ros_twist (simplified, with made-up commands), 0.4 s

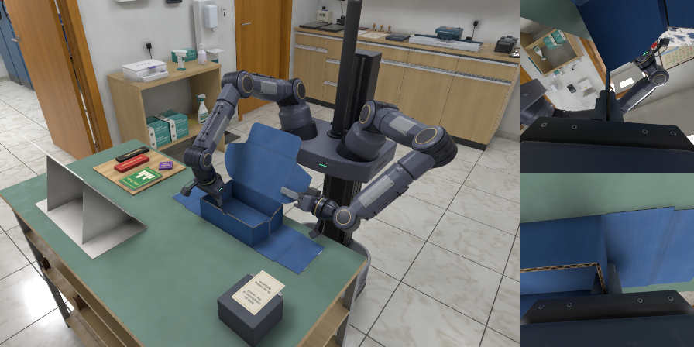R 573 -129 19, -31 0 -95, -1 -100 0, 3. L 479 96 121, 0 -100 0, 86 0 51, 3. Base. Camera 1247 635 770, -65 -55 -53, -65 76 0

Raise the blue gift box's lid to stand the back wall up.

right_twist: {linear: {x: -0.002, y: 0.000, z: 0.000}, angular: {x: 0.00, y: 0.00, z: 0.01}}
right_gripper: {position: 0.001}
left_twist: {linear: {x: -0.025, y: 0.000, z: -0.021}, angular: {x: -0.01, y: -0.73, z: 0.00}}
left_gripper: {position: 0.000}
cmd_vel: {linear: {x: 0.000, y: 0.000}, angular: {z: 0.000}}
